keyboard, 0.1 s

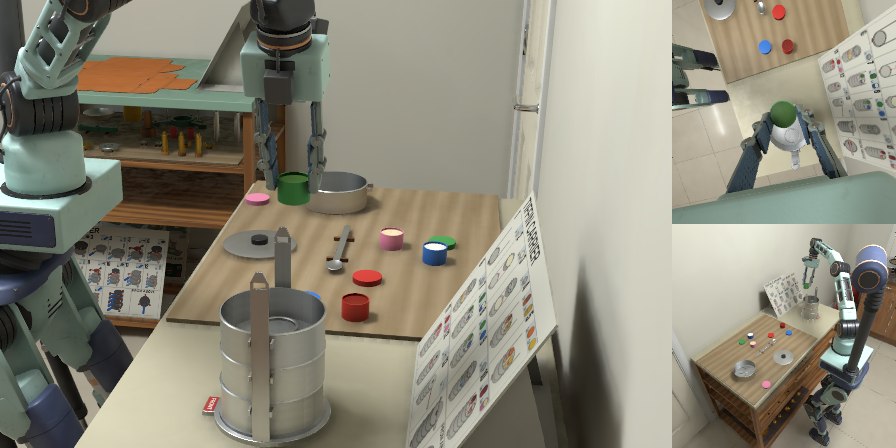R -48 380 1166, 4 96 28, 99 0 -17, 42. Base. Camera 1552, 1 36 93, 100 -2 0

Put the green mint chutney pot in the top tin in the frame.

> a5 f19 s7 x3
